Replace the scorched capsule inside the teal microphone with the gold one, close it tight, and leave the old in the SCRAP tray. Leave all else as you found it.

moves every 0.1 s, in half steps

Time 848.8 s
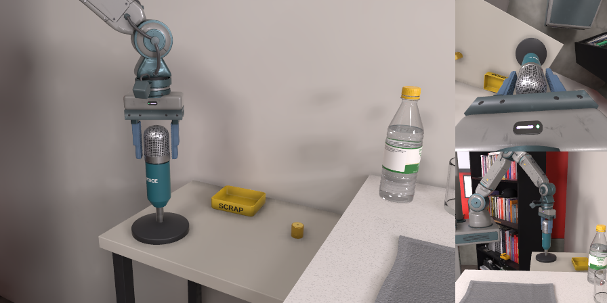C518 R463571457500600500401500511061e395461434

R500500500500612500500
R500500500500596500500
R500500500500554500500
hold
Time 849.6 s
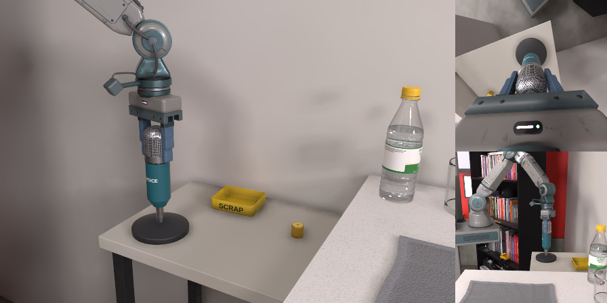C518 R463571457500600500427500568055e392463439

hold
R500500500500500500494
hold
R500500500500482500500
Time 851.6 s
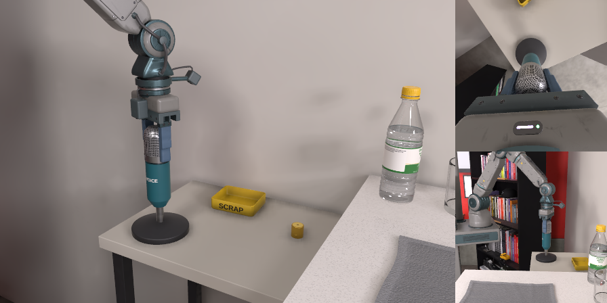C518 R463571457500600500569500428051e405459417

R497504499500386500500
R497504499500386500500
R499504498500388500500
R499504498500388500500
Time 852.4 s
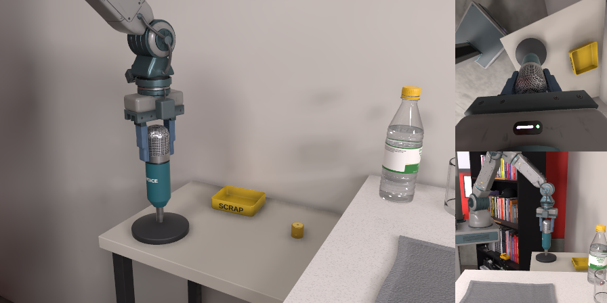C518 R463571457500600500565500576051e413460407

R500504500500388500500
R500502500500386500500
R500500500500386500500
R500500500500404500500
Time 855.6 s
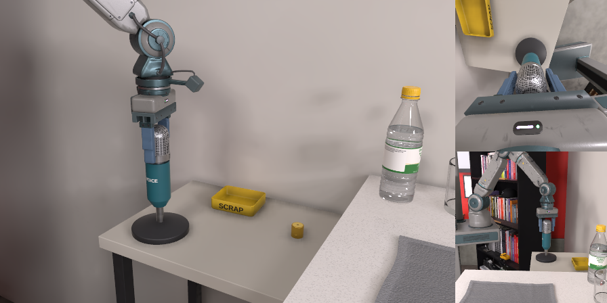C518 R463571457500600500464500407061e401459424

R499500498500610500500
R499500498500610500500
R500500500500612500500
R498500501500608500500
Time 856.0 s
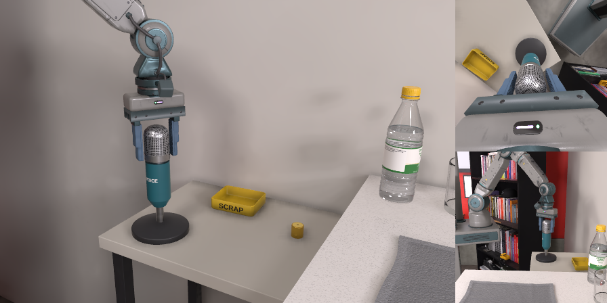C518 R463571457500600500407500462061e398460429

R500500500500574500500
R500500500500532500500
hold
R500500500500500500494
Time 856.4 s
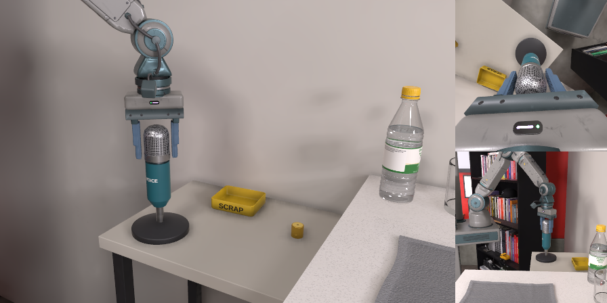C518 R463571457500600500401500485061e396460431

hold
hold
R500500500500498500494
hold
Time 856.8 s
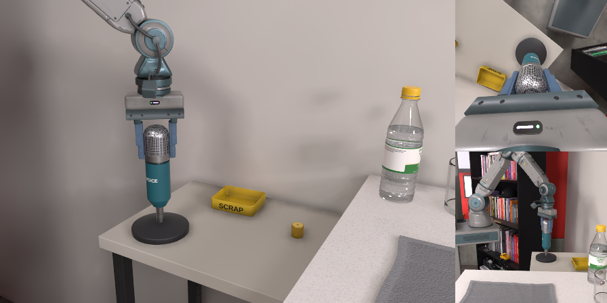C518 R463571457500600500401500485051e396460431

R500500500500500500494
hold
hold
R500500500500496500500
R500498500500464500500
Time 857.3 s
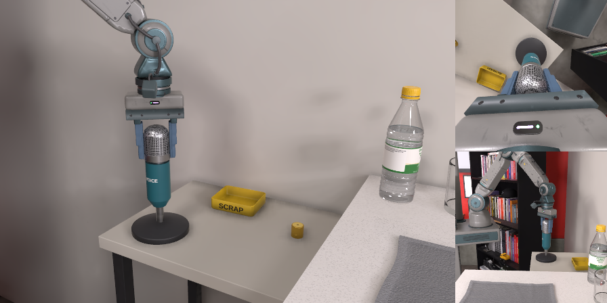C518 R463571457500600500401500484051e396460431

R500498500500422500500
R498498501500398500500
R498496501500392500500
R498496501500390500500
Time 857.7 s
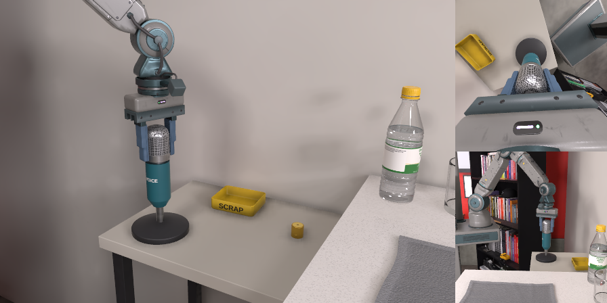C518 R463571457500600500432500427051e399459427

R498496501500390500500
R498496501500390500500
R497494499500392500500e518496469
R497494499500392500500
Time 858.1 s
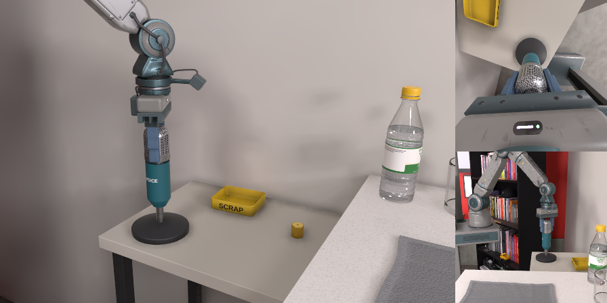C518 R463571457500600500506500400051e402459421

R499496498500394500500
R500500500500426500500
hold
R498500501500494500500
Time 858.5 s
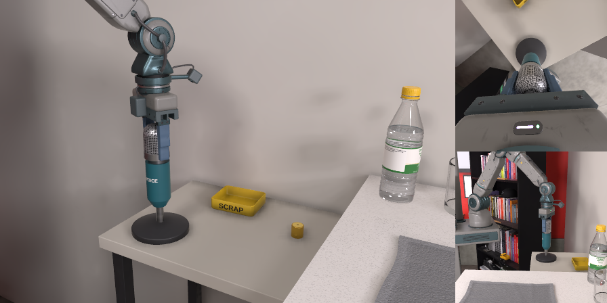C518 R463570457500600500556500417051e404458418

hold
R500498500
R499486498
R500472500
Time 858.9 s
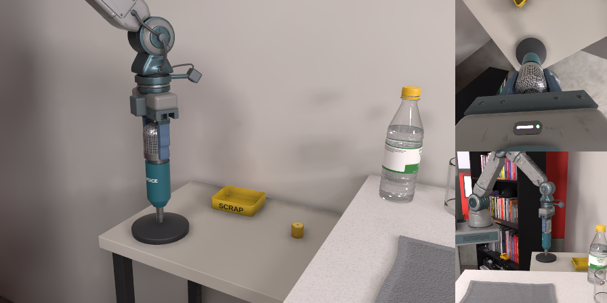C518 R463570457500600500556500417051e404458417

R503456514500498500500
R507446532500496500500
R515466560500492500500
R521496586500490500500
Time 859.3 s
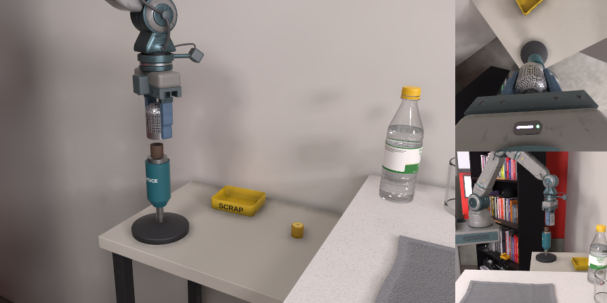C518 R464560462500600500558500418051e403458418

R525524597498488501500
R523542594500488500500
R517564572502490499500
R512584550502492499500
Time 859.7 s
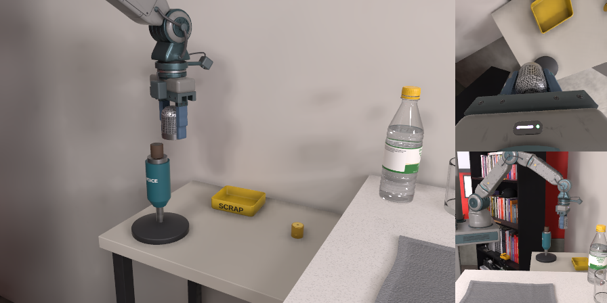C518 R469569482500600499565500424051e411469431

R506598530
R502602513
R501604502
R499604498
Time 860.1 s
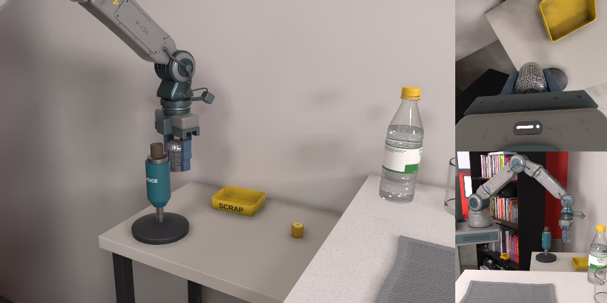C518 R470590486500600500566500425051e418480438

R500594500
R500580500
R500558500
R499540498
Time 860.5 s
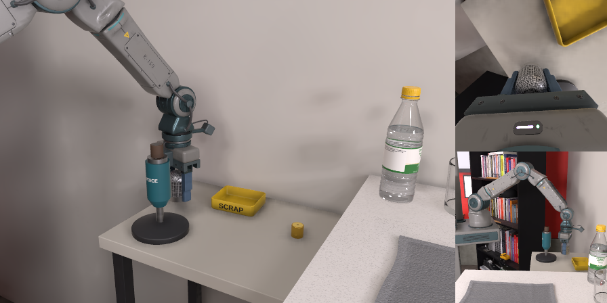C518 R470608486500600500566500425051e422489443

R499526498
R500520500
R500512500
hold
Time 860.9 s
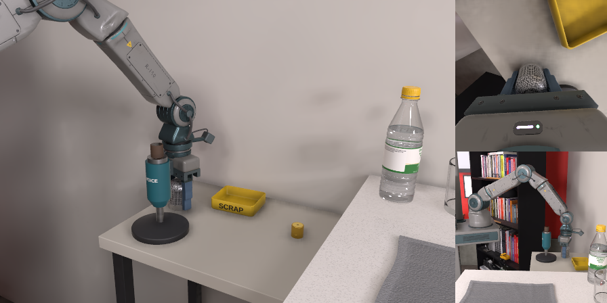C518 R470612486500600500566500425051e423492444

hold
R500502500500500500517
hold
hold
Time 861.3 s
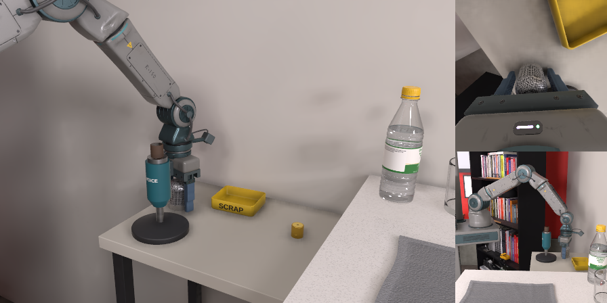C518 R470612486500600500566500425068e424492444

hold
R497494499
R500480500
R500460500
R500438500
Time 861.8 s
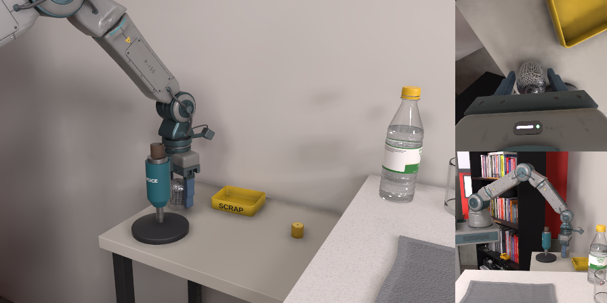C518 R470608486500600500566500425068e422489443

R499420498502500499500e484452472
R498404496504502496500
R499398489508504489497
R497402486515506481500
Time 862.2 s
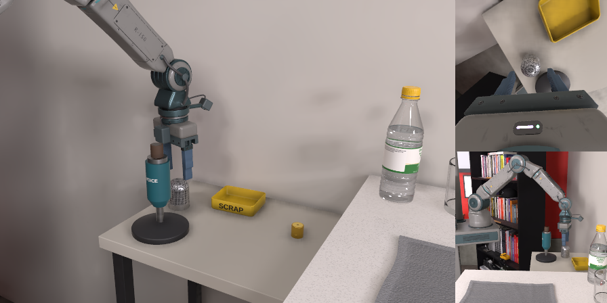C518 R470589485504600503565500424065e416477436

R496408479519506475500
R494416476522508473500
R493422472522508473495
R489426461521508471500
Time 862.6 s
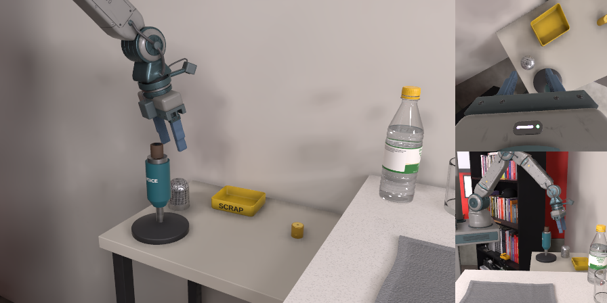C518 R469571480524595518561499421060e402460425

R483434444520508472497
R474452426520508477500
R471470416515506481500
R473486420509504487500
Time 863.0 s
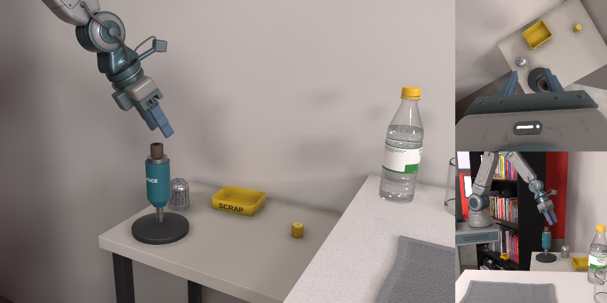C518 R464560466542586528556500417057e387449411

R474496435505502493497
R484500454504502496500
R492500471
hold
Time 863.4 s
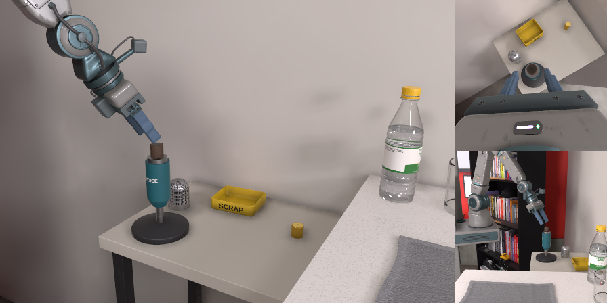C518 R460559455546583531555500417054e383446403

hold
hold
hold
R504510503500500500497
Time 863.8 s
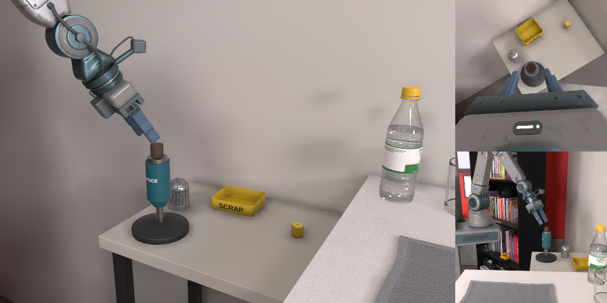C518 R460559455546583531555500417054e382446403

R510522506500500500494
R517534512
R518538513500500500494
R514532511
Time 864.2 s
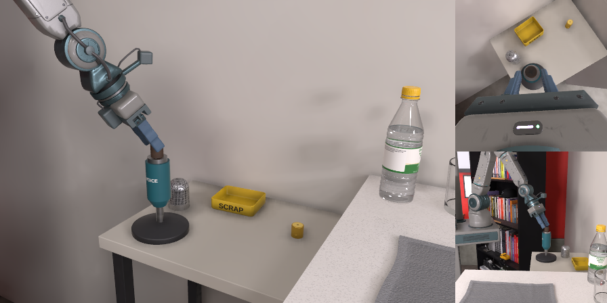C518 R463566457546583531555500417042e389449408

R511520508
R506510504
hold
hold
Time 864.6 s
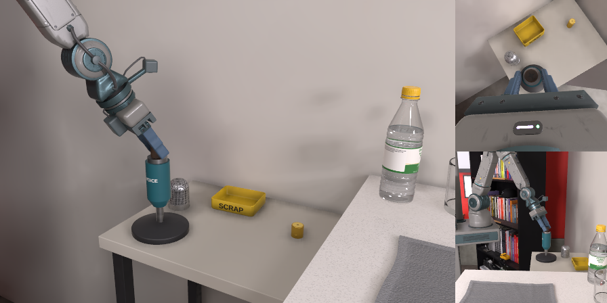C518 R464569458546583531555500417042e392450410

hold
R500500500500500500460
R500500500500500500460
R500500500500500500475
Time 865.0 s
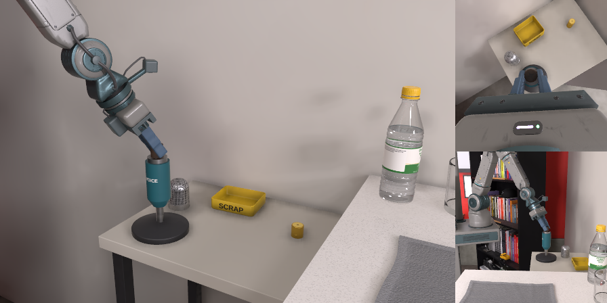C518 R464569458546583531555500417025e392450410

hold
R500496500
R500490500
R500480500
R500470500
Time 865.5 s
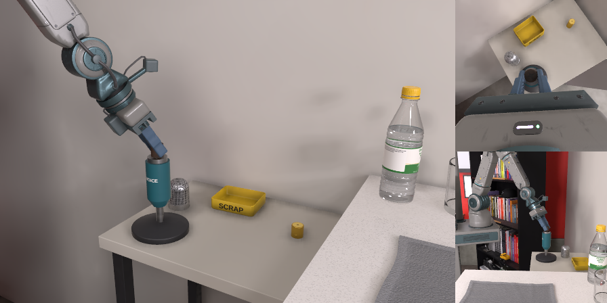C518 R464567458546584530555500417025e391450409

R500472500
R500476500
R500482500
hold
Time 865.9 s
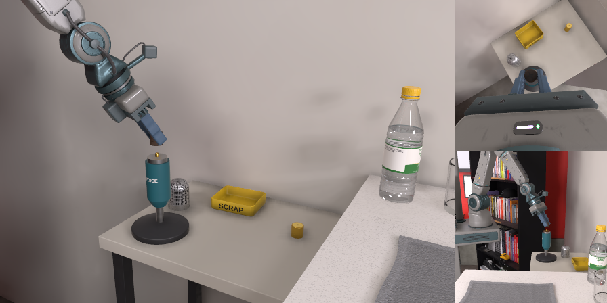C518 R464562458546583531555500417024e387448407

R500498500
hold
hold
R512500510500496500500
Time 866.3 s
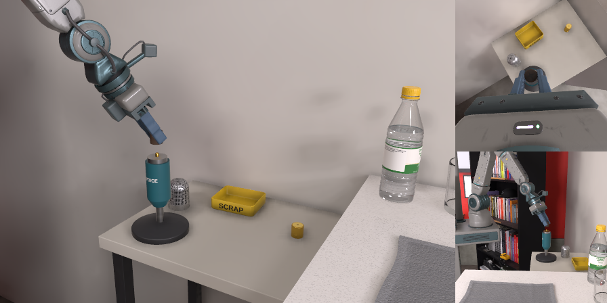C518 R464561458546583531555500417024e387448406

R529500521500492500500
R550500533500486500500
R563502544502482499500
R575510554502478499500
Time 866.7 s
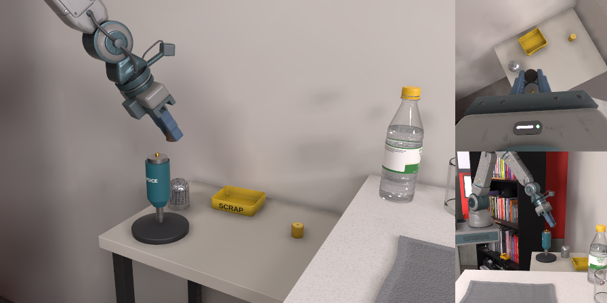C518 R473562464543583535563500422024e398452406

R582520559502476499500
R583534557500476500500
R579546554500478500500
R570562550502480499500
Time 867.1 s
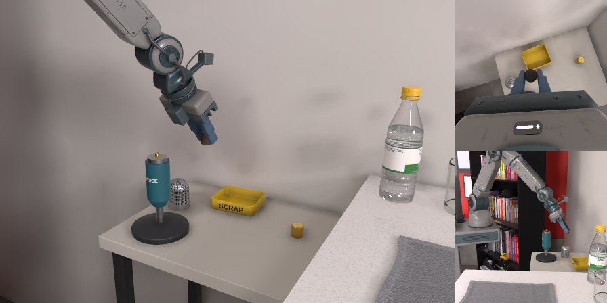C518 R491568476536584541575500434024e419464406

R562574547502482499500
R557580541502484499500
R553582538499486498500
R540580529499488498500
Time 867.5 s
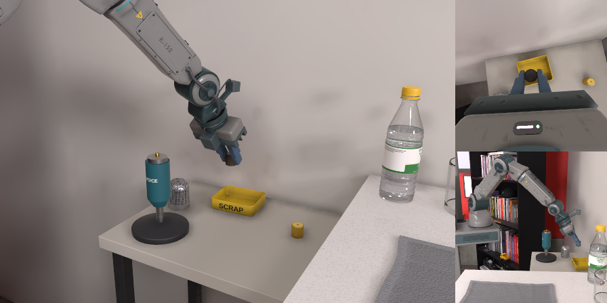C518 R502583484531583546582501443024e436483409

R526574520500492500500
R512556510502496499500
R504536504
R498518501
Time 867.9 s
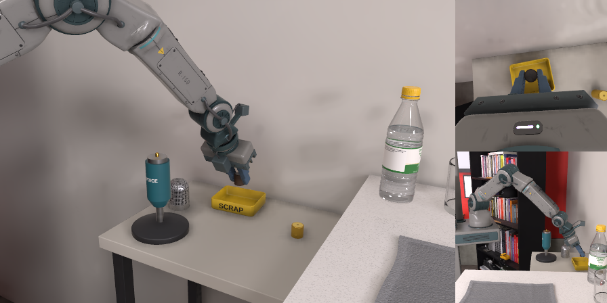C518 R507597488529583547585500447024e442494410

hold
hold
hold
hold
R500510500
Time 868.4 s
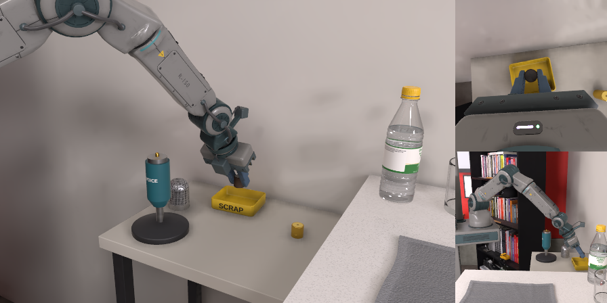C518 R507598488529583547585500447024e442494411

R500522500
R500536500
R500542500
R500538500
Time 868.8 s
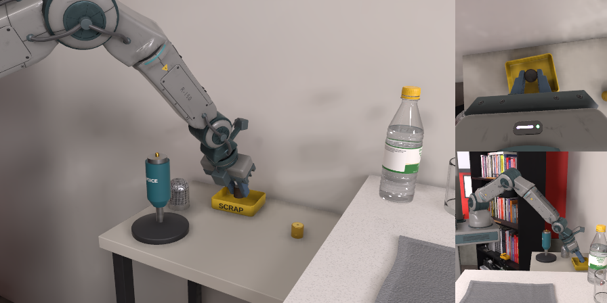C518 R507606488529583547585500447024e444498412

R500528500
R500520500
R500514500
R500508500
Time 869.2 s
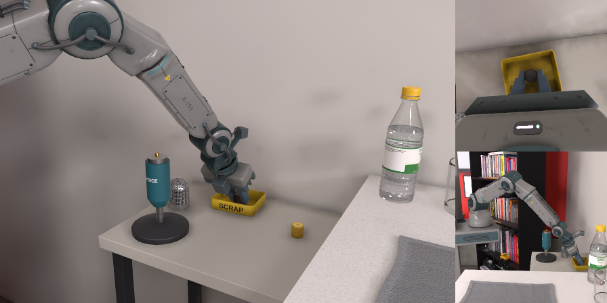C518 R507610488529583547585500447024e446502413

hold
hold
R500500500500500500516
hold
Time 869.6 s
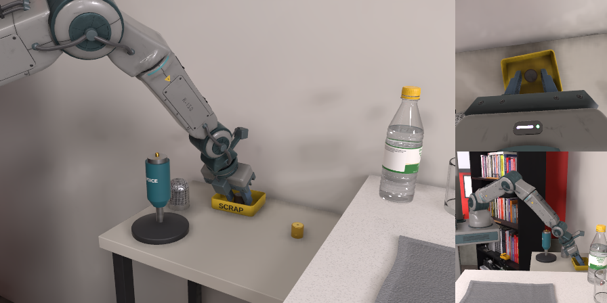C518 R507610488529583547585500447040e446502413

hold
hold
R499492498
R499480498
R503462496500502500500
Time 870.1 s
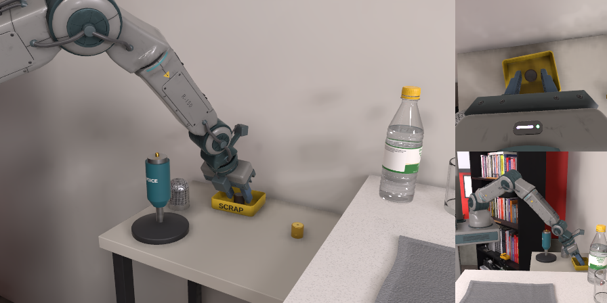C518 R507607488529583547585500447040e445501412

R506446490500506500500
R520448472500514500503
R533470450500524500500
R543492435500532500503
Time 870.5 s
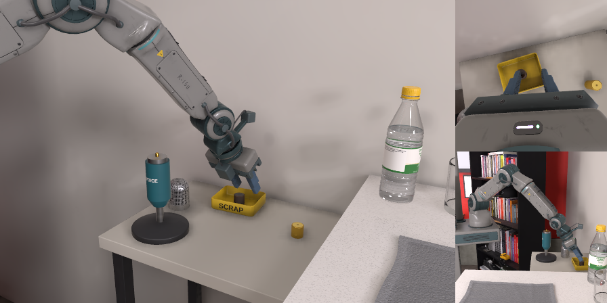C518 R512599480536583543577500436047e442493411

R547504434500536500500
R546506432500536500500
R546508432500534500500
R545508430499534498505
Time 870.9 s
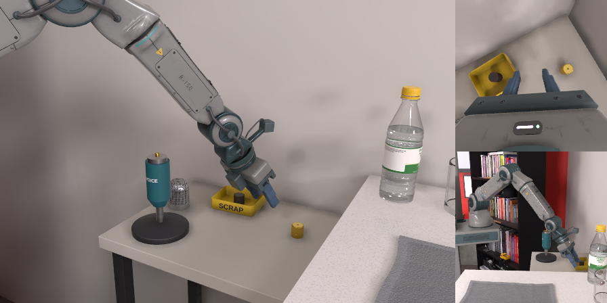C518 R521600467544583534561501420046e440491412

R543508431499534498500
R541506439500532500500
R536506443500528500500
R527506457500522500503
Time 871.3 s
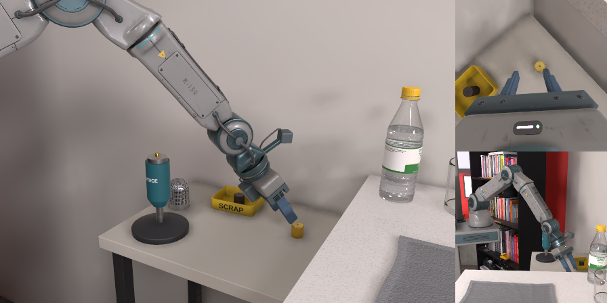C518 R530602453552583522539501408055e440493416

R517502471499516498500
R510502484
R504502494498504501500
hold
